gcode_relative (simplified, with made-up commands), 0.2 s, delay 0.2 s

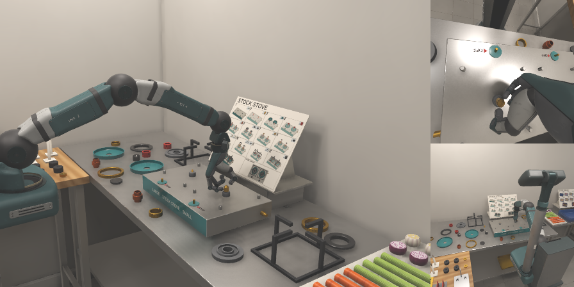R 698 -162 103, 41 -44 -80, -54 59 -60, 15, tips 17 26 107, 17 68 107, 7 43 74. Base. Camera -192 -1277 695, 57 77 -29, 80 -59 1

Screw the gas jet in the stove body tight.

G91 G1 X-0.2 Y0.8 Z-3.1 A0.0 B-0.1 C4.3 S7.7
M100 (thumb) 0.0 2.6 0.0
M100 (index) 0.0 -2.1 0.5
